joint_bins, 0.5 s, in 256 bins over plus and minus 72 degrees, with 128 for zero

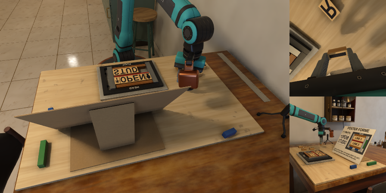R joints -33 7 99 0 74 48, 612 357 95, 0 0 -100, 26 97 0, 47. Camera 1215 202 593, -70 -2 -71, -6 100 3

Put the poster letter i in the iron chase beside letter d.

139 109 148 128 127 171 74
